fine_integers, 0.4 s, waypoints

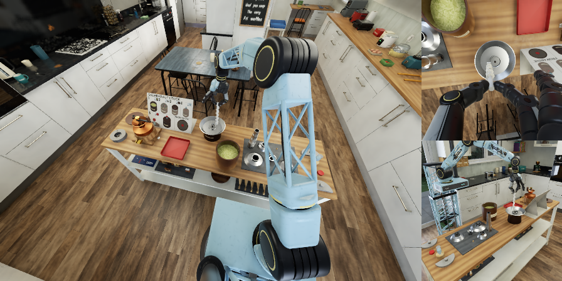R 793 356 365, 0 7 -100, 18 98 7, 6, tips 0 -17 175, 30 96 176, 0 13 177, -30 95 176. Base. Camera 12 220 993, 58 14 -80, 23 -97 0
79252,35551,36467,-2865,-31252,-1068,612,0,-1679,17511,3034,9593,17622,0,1264,17743,-3034,9461,17602,0,0,0

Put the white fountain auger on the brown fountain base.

79449,39089,35057,-3000,-31337,-1179,0,0,-493,16970,3034,9556,17639,0,-773,16795,-3034,9453,17610,15,0,-1
